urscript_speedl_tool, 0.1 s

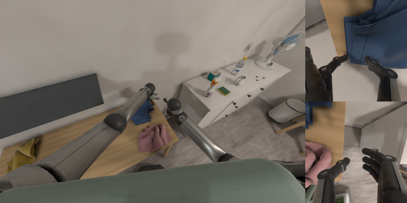R 150 661 403, 14 93 35, 76 -33 56, 30, tips 0 -25 145, 23 23 147, 0 23 146, -23 23 147. L -48 726 576, -12 95 29, -91 1 -40, 39, tips 0 29 145, 23 -102 129, 0 -28 147, -23 -102 130. Base. Head -6 52. Camera 804, 0 79 61, 100 0 0

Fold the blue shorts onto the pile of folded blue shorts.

speedl(in_tool([0.000, 0.000, 0.000, 0.00, 0.00, 0.00]), a=5) # right
rq_move(194) # right
set_thumb([0.000, 0.000, 0.000]) # right
set_index([0.000, 0.000, 0.000]) # right
set_middle([0.000, 0.000, 0.000]) # right
set_ring([0.000, 0.000, 0.000]) # right
speedl(in_tool([0.009, 0.002, 0.028, 0.00, 0.00, 0.00]), a=5) # left
rq_move(175) # left
set_thumb([0.000, 0.000, 0.000]) # left
set_index([0.000, 0.000, 0.000]) # left
set_middle([0.000, 0.000, 0.000]) # left
set_ring([0.000, 0.000, 0.000]) # left
set_base([0.000, 0.000, 0.00])
set_head([0.00, 0.00])
